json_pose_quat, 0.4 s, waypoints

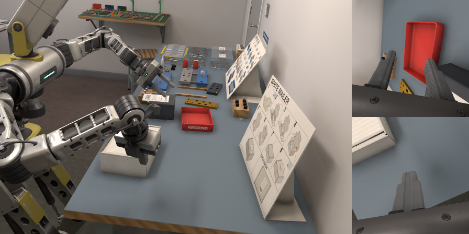R 504 -251 134, 9 43 -90, 98 -21 0, 0. L 486 265 152, 83 -6 -56, -56 4 -83, 44. Base. Camera 682 -1094 677, -10 90 -43, 99 14 7
{"right": {"position": [0.504, -0.251, 0.134], "rotation": [0.141, -0.758, -0.613, -0.174], "gripper": 0.000}, "left": {"position": [0.486, 0.265, 0.152], "rotation": [0.320, -0.601, 0.648, -0.343], "gripper": 0.044}, "base": [0.000, 0.000, 0.000]}

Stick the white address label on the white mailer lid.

{"right": {"position": [0.503, -0.250, 0.134], "rotation": [0.140, -0.754, -0.617, -0.178]}, "left": {"rotation": [0.315, -0.602, 0.650, -0.340]}, "base": [-0.057, -0.003, 0.099]}
